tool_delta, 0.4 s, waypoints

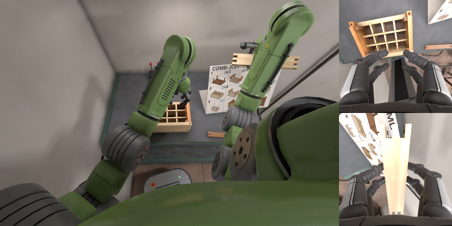R 379 425 496, 23 87 44, 14 -48 87, 43, tips 18 -29 146, 18 30 146, -18 30 146, -18 -29 146. L 32 514 346, 1 100 1, 99 -1 -16, 32, tips 18 24 147, 18 -24 146, -18 -24 147, -18 24 147. Base. Head -15 62. Camera 791, 0 88 47, 100 0 0

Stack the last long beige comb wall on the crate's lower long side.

R628575542522517501485t500525491i500464486m500464486r500535486 L520483517477517471501t500500500i500500500m500500500r500500500 B500500500 E499500
